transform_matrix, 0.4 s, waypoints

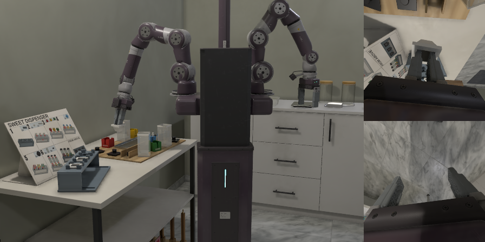R 54 -417 298, 0 0 -100, 92 40 0, 94. L 99 521 198, -27 19 -94, -54 -84 -1, 16. Base. Camera -1931 139 592, 98 3 -19, 3 -100 -1
right matrix: -0.399 0.917 -0.002 0.054 0.917 0.399 0.002 -0.417 0.003 -0.001 -1.000 0.298; gripper: 0.094
left matrix: 0.793 -0.544 -0.274 0.099 -0.508 -0.839 0.193 0.521 -0.335 -0.014 -0.942 0.198; gripper: 0.016
base: 0.000 0.000 0.000

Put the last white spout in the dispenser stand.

right matrix: -0.399 0.917 -0.003 0.054 0.917 0.399 0.002 -0.417 0.003 -0.002 -1.000 0.298
left matrix: 0.903 -0.275 -0.330 0.002 -0.253 -0.961 0.106 0.558 -0.346 -0.013 -0.938 0.198; gripper: 0.022
